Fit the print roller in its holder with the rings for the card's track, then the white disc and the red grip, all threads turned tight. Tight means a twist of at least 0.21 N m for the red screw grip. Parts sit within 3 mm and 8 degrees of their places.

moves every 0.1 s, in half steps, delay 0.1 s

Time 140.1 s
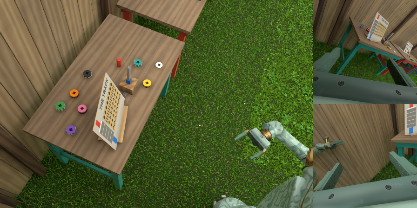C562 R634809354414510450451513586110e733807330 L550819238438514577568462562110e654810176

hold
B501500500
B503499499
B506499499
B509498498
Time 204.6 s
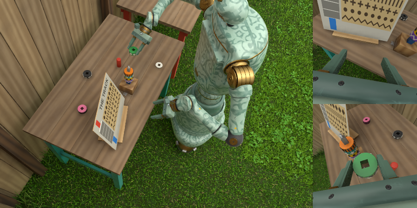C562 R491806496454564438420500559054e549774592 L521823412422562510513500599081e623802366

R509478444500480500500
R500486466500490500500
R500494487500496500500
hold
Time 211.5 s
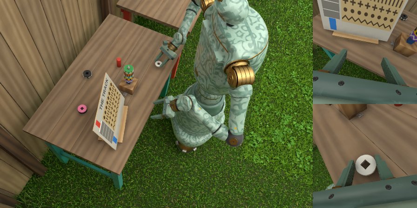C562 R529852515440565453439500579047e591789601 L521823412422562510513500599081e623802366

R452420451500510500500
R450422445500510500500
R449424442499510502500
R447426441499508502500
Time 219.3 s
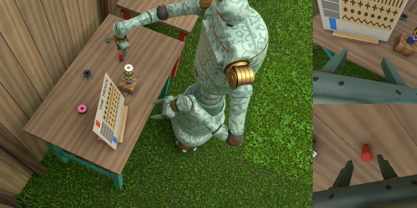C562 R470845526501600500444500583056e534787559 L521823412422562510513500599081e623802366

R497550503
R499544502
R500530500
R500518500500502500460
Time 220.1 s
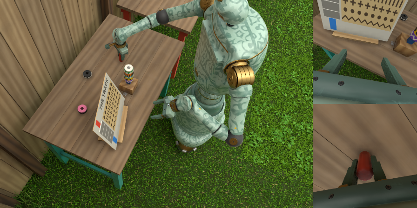C562 R470856526500600500445500584029e534789556 L521823412422562510513500599081e623802366

hold
R504474495500496500500
R506444487500492500500
R511420472498486499500
R519412460496482499500
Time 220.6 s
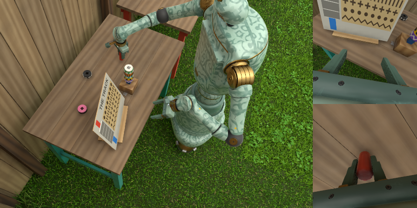C562 R471847523500600500441500580029e534788559 L521823412422562510513500599081e623802366

R523410446496476499500
R525412441499472497500
R525414434499468497500
R526416431499468497500
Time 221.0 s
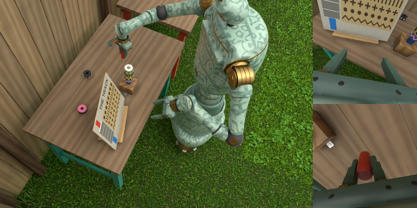C562 R475831513500600498428501570029e532784559 L521823412422562510513500599081e623802366

R526416431499468497500
R527418429499468497500
R525420428500470500500
R525422428500470500500
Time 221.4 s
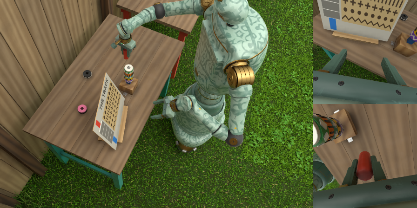C562 R481812497501600498413502549029e525774552 L521823412422562510513500599081e623802366

R527424429502470501500
R528430431502474501500
R524444443503478503500
R520460458501484503500
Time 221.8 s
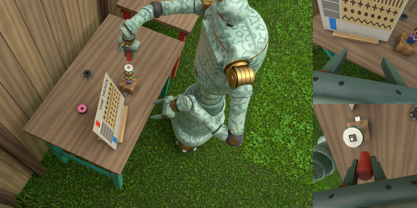C562 R486798483500600500405501532029e520764543 L521823412422562510513500599081e623802366

R511480478
R504492493500498500500
hold
hold
R497502489
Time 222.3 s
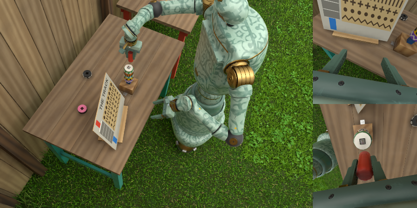C562 R487795480500600500404500528029e519762541 L521823412422562510513500599081e623802366

R493504477
R489502469
R489500469
R493502477
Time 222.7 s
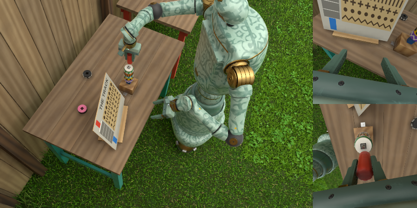C562 R486796475500600500404500528029e519762534 L521823412422562510513500599081e623802366

R497506484
R498510493
R499514497e504520493
R500516500
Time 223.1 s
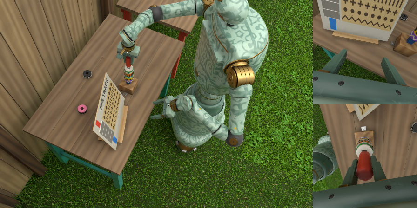C562 R485797472500600500404500528029e519763532 L521823412422562510513500599081e623802366

R502514501
R502510501
R502512501
R500514500
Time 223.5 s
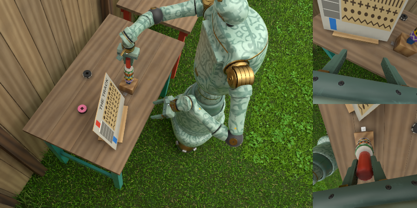C562 R485799472500600500404500529029e520766531 L521823412422562510513500599081e623802366

R500516500
hold
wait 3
R504514501
R504512501
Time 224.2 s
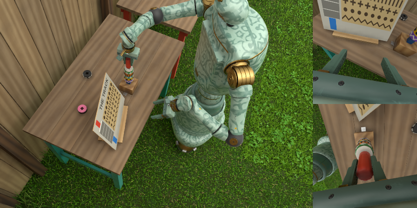C562 R485799472500600500404500529029e520766531 L521823412422562510513500599081e623803366

R504510501
hold
hold
R502502501
R502494501
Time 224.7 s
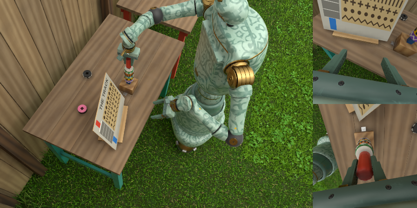C562 R485799472500600500404500529029e520766531 L521823412422562510513500599081e623803366

hold
R502494501
hold
hold
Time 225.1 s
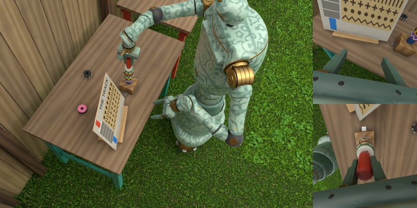C562 R485799472500600500404500529029e520765531 L521823412422562510513500599081e623803366

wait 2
R500500500
R497502501
hold
R500502500
R502502501
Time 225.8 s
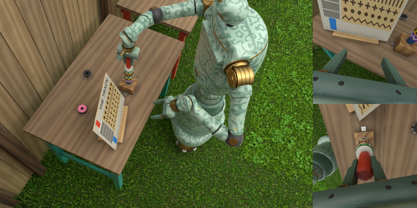C562 R485799472500600500404500529029e520765531 L521823412422562510513500599081e623802366

R502504501
R502504501
R500506500
R501506498
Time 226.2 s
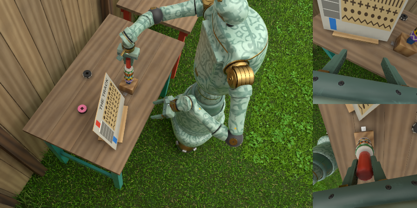C562 R485800472500600500404500529029e520766531 L521823412422562510513500599081e623802366

R502506501
R502504501
R500504500
hold
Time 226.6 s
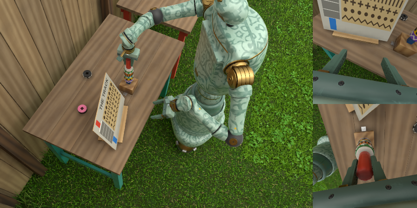C562 R485801472500600500404500529029e520767531 L521823412422562510513500599081e623803366

hold
R502500501499534502500
R502500501499570502500
R499502502500594500500
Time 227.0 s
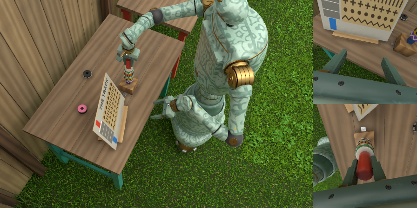C562 R485802472500600500410500543029e520765532 L521823412422562510513500599081e623802366

R499502502500606500500
R499502502499612502500
R499502502499614502500
R499502502502614501500e498480508
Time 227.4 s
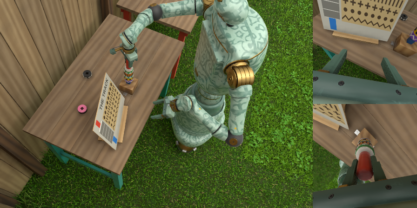C562 R485801472500600499464501593029e518760535 L521823412422562510513500599081e623802366

R500502500502614501500
R500502500501612503500
R501502503501612503500
R499502502502614501500
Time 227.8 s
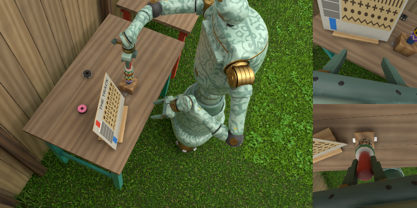C562 R485801472500600499543501590029e518755536 L521823412422562510513500599081e623802366

R499502504502614501500
R499504504502614501500
R501504503502614501500
R501504503504612499500
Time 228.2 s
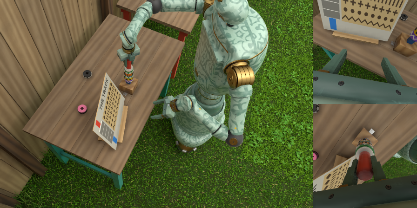C562 R485801472500600498595501530029e517749537 L521823412422562510513500599081e623802366

R501504503504612499500
R501504504503614499500
R501504504503614499500
R501504503503612499500
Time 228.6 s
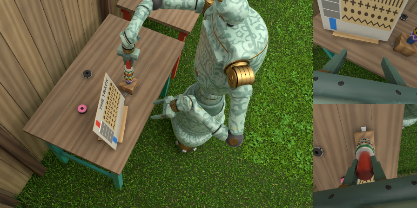C562 R485801472499600498587500451029e517744537 L521823412422562510513500599081e623802366

R501504503504612499500
R501504503504614499500
R501504503503614499500
R503504503503612499500
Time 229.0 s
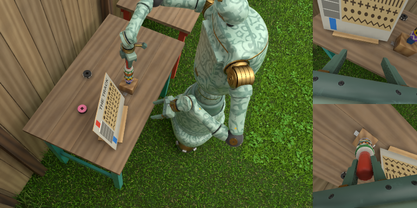C562 R485801471499600499524499403029e517738536 L521823412422562510513500599081e623802366

R503504503503612499500
R501504503503614499500
R501504503503612499500
R501504503503602499500
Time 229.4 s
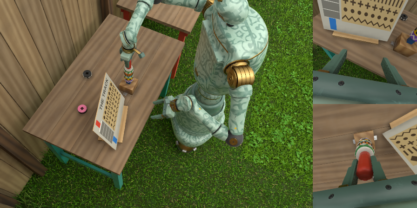C562 R485801471499600499455499411029e518733535 L521823412422562510513500599081e623802366

R503504503503586499500
R503504503502552501500
hold
R501504503503502499500
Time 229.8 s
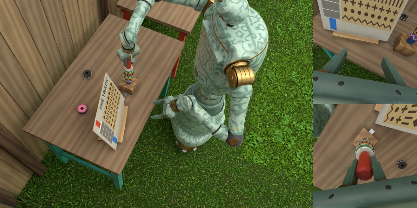C562 R485801472499600499412499453029e518729534 L521823412422562510513500599081e623802366

hold
hold
R500500500500500500500
hold
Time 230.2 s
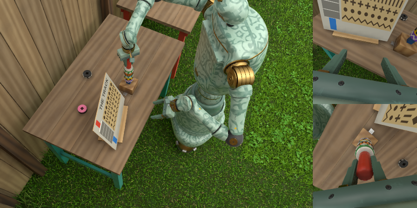C562 R485801472500600498411499453029e518729534 L521823412422562510513500599081e623802366

hold
hold
R500498500500500500500
hold
hold
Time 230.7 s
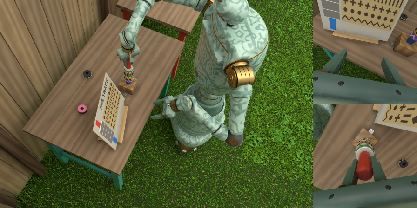C562 R484801472500600498411499454029e518729534 L521823412422562510513500599081e623802366

hold
R502500501502494501513
R502502501502464501500
R504504501502430501500
R502504501500406500500
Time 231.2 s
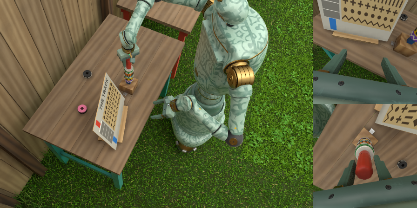C562 R485801472500600499416500445042e518730534 L521823412422562510513500599081e623802366

R502502501501394498500
R502500501501388498500
R500498500500386500500
R500500500498386499500
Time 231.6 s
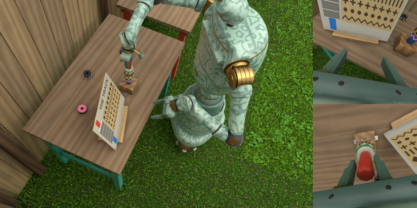C562 R485802472500600500484500401042e517737536 L521823412422562510513500599081e623802366

R502500501500388500500
R502500501500388500500
R501498498500386500500
R501500498501386498500
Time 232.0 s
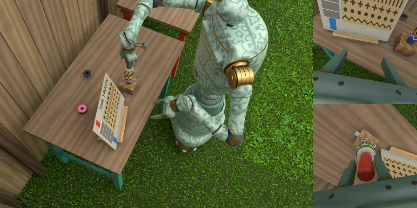C562 R485802472500600500561500421042e517744537 L521823412422562510513500599081e623802366

R503500499501388498500
R503500499500388500500
R500498500500388500500
R500498500500386500500
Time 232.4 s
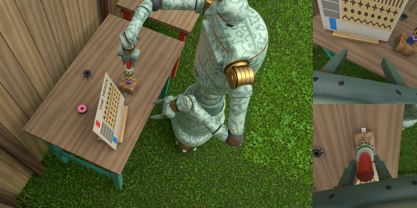C562 R485802472500600500599500490042e517749536 L521823412422562510513500599081e623802366

R500500500500386500500
R502500501500386500500
R503500499501388498500
R501498498501388498500
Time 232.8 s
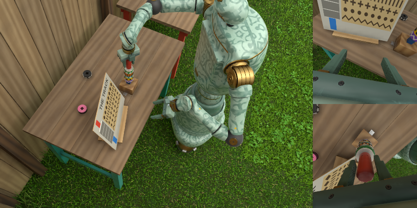C562 R485802472500600500575500566042e518755536 L521823412422562510513500599081e623802366

R500498500500388500500
R500500500498386499500
R502500501498386499500
R502498501500388500500
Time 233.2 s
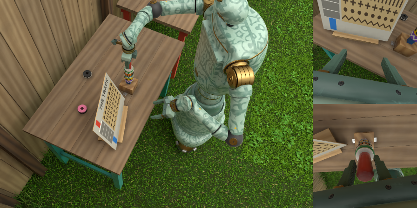C562 R485802472500600500514500599042e518758535 L521823412422562510513500599081e623802366

R500498500500388500500
R501498498500386500500
R500500500500386500500
R500500500500388500500
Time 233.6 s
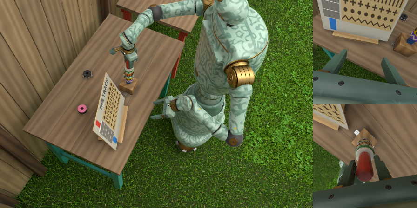C562 R485802472500600500430500572042e520764533 L521823412422562510513500599081e623802366

R500500500500390500500
R502500501500398500500
R502498501500420500474
R503498499500482500500
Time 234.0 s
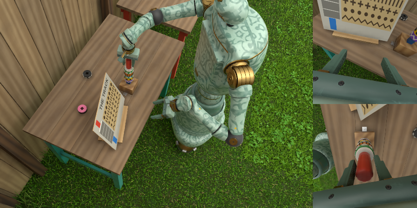C562 R485802472500600500400500505042e521769531 L521823412422562510513500599081e623802366

R500498500500546500500e497494501
R500500500500590500500
R502500501500606500500
R502500501499612502500
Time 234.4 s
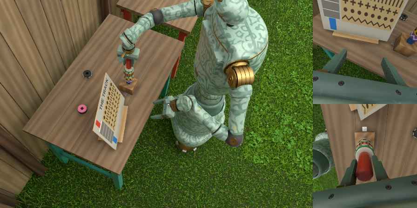C562 R485802472500600500408500539029e520766532 L521823412422562510513500599081e623802366

R501500503500614500500
R499500502500614500500
R500500500500612500500
R502500501500612500500
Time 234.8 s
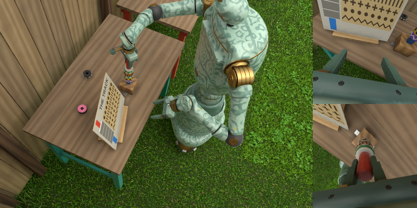C562 R485802472500600500465500594029e518760534 L521823412422562510513500599081e623802366

R501500503500614500500e496482507
R501500503502614501500
R500502500502614501500
R499502502502612501500
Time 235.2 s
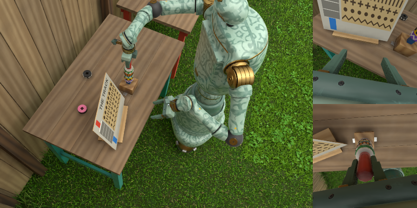C562 R485802472500600499544501590029e518755536 L521823412422562510513500599081e623802366

R501502503502612501500
R501502503502614501500
R501502503502614501500
R499502502502614501500
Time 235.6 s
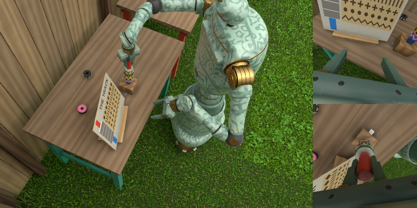C562 R485802472500600499596500530029e517750537 L521823412422562510513500599081e623802366

R499502502502612501500
R501502503502612501500
R501502503502612501500
R499502502503614499500
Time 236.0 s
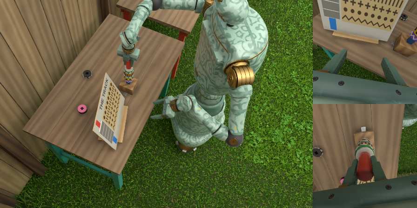C562 R485802472500600498587500451029e517744537 L521823412422562510513500599081e623802366

R499502502503614499500
R501502503504614499500
R501502503504612499500
R501504504504612499500
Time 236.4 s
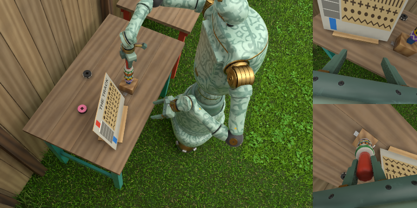C562 R485802471500600499524499403029e517738536 L521823412422562510513500599081e623802366

R501504504503612499500
R501504504503614499500
R501504504504612499500
R501504503504602499500
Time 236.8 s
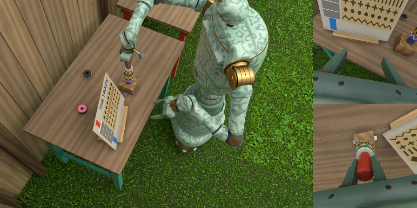C562 R485802471500600498446499416029e518733535 L521823412422562510513500599081e623802366

R501504504504586501500
R503504505504552501500
hold
hold
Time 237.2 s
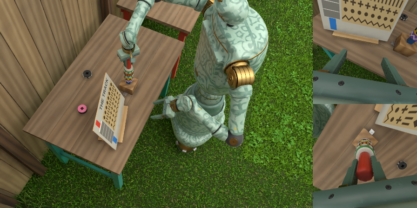C562 R485802471499600498412499453029e518729534 L521823412422562510513500599081e623802366

hold
R500500500500500500500
hold
hold
hold
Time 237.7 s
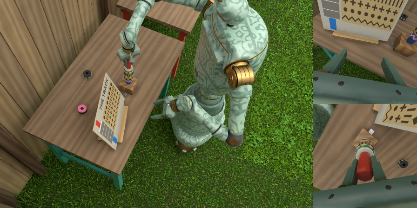C562 R485802471500600498412499453029e518729534 L521823412422562510513500599081e623802366

R500500500500500500500
hold
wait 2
R501502503504464499513
R501502503504428499500
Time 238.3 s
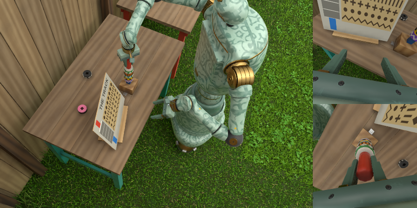C562 R485802471500600498412499452029e518729534 L521823412422562510513500599081e623802366

R501504503503404499500
R502500501498394499500
R502500501498388499500
R500498500500386500500
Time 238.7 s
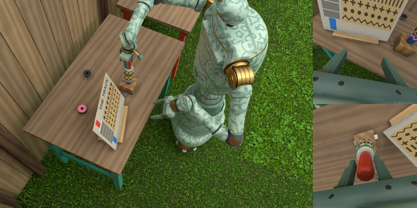C562 R485802472500600499474499403042e517736536 L521823412422562510513500599081e623802366

R500500500500386500500
R501500498501386498500
R502500501501388498500
R503498499500388500500
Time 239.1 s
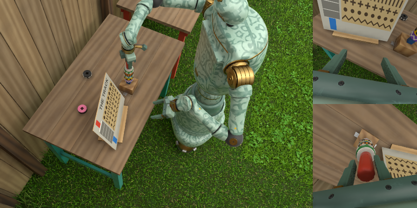C562 R485802472500600500553500415042e517742536 L521823412422562510513500599081e623802366

R500498500498386499500
R501500498500386500500
R500500500500388500500
R503500499500388500500
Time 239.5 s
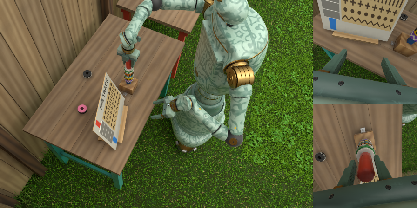C562 R485802472500600500595500470042e517747537 L521823412422562510513500599081e623802366

R502498501500386500500
R503500499500386500500
R501500498500388500500
R501500498501388498500
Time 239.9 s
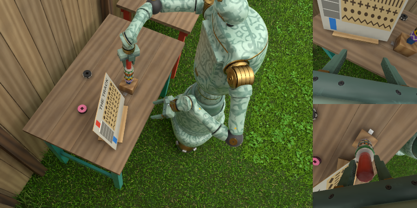C562 R485802472500600500582500557042e517754536 L521823412422562510513500599081e623802366

R500498500500386500500
R500498500500386500500
R502500501500388500500
R502500501500388500500
